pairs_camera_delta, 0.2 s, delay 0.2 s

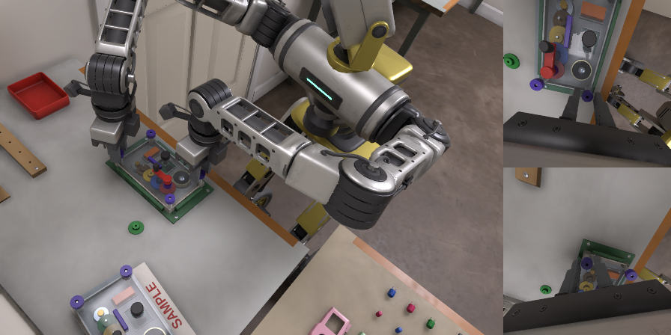R -280 -34 829, -18 59 78, 16 -77 62, 25. L -108 10 835, -18 59 78, 62 -55 56, 26. Base. Camera 737, 18 -59 -78

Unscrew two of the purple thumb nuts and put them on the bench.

R: position x=+0 y=+0 z=-1 rotation rx=-9.8 ry=+31.7 rz=+42.1 grip=-25 | L: position x=+0 y=+0 z=+0 rotation rx=-9.8 ry=+31.8 rz=+42.0 grip=-26 | base forward=+0 left=+0 turn_left=+0.0
